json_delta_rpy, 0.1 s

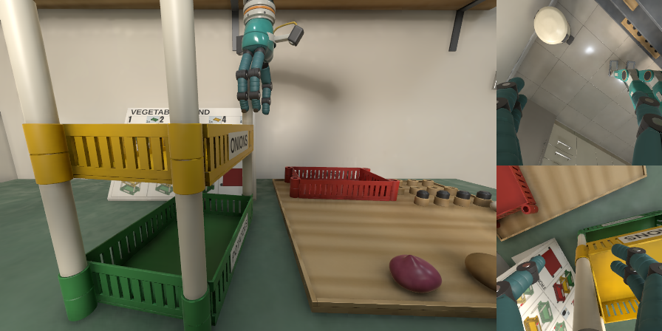R 498 -311 1109, -1 0 -100, -54 84 0, 82, tips 0 -52 146, 12 47 147, -12 47 147. L 234 522 1116, 0 0 -100, 0 -100 0, 126, tips 0 75 145, 12 -74 147, -12 -74 147. Base. Head -36 12. Camera 183 -55 1069, 79 -58 -21, -59 -81 0

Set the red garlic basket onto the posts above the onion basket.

{"right": {"position": {"x": -7.1, "y": -7.1, "z": 0.2}, "rotation": {"roll": 0.2, "pitch": 0.1, "yaw": 5.9}, "grip": 1.00, "thumb": {"thumb_x": 0.0, "thumb_y": -7.3, "thumb_z": -1.4}, "index": {"index_x": 0.0, "index_y": 6.4, "index_z": -0.8}, "middle": {"middle_x": 0.0, "middle_y": 6.7, "middle_z": -0.8}}}
